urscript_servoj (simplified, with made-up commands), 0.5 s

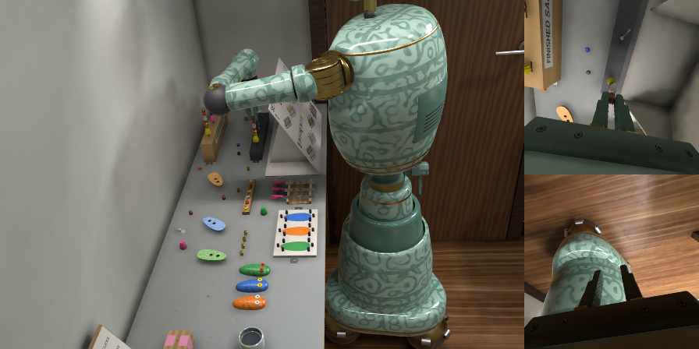R joints 6 36 -79 45 -81 27 -156, 53 -325 470, -23 30 -93, -80 -60 1, 30. L joints 86 40 -86 109 116 -109 49, 448 164 956, 0 0 -100, -82 -58 0, 11. Torso joints 340. Base. Camera -776 1351 1866, 59 -58 -56, -75 -66 -11
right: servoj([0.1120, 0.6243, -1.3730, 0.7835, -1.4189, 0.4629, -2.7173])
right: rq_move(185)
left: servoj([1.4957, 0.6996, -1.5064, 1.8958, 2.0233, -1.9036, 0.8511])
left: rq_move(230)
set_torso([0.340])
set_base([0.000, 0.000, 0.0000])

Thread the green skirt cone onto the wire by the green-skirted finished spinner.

right: servoj([0.1118, 0.6236, -1.3725, 0.7824, -1.4184, 0.4635, -2.7186])
left: servoj([1.4894, 0.6996, -1.5070, 1.8941, 2.0157, -1.8995, 0.8476])
left: rq_move(204)
set_base([0.000, 0.000, 0.0001])
